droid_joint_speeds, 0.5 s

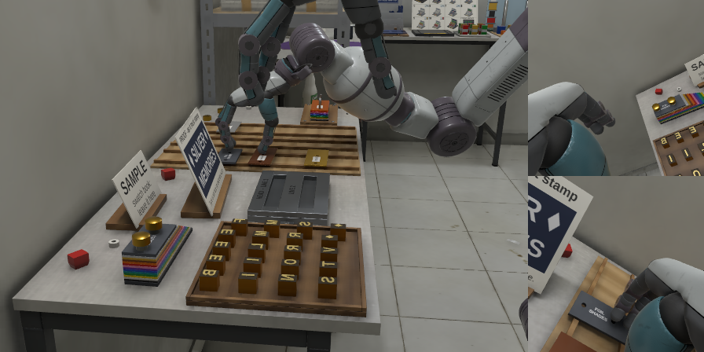R joints 55 20 -26 109 11 -86 31, 772 -129 41, 10 1 -99, 99 -1 10, 52, tips 21 22 153, 29 95 155, 6 94 154. L joints 61 95 -24 127 72 -70 50, 580 469 291, 0 0 -100, -98 -20 0, 119, tips 22 14 152, 30 -130 154, 6 -130 154. Torso joints 442. Base. Camera 545 1114 415, 14 -93 -34, -99 -15 0

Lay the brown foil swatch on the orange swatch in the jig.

[-0.01, -0.02, 0.00, 0.11, 0.04, -0.22, 0.02, 0.57, 0.000, 0.004, 0.000, 0.000, 0.000, 0.000, 0.000, -0.002, 0.000, 0.00, 0.00, 0.00, 0.00, 0.00, 0.00, 0.00, 0.00, 0.000, 0.000, 0.000, 0.000, 0.000, 0.000, 0.000, 0.000, 0.000, 0.000, 0.000, 0.000, 0.000]
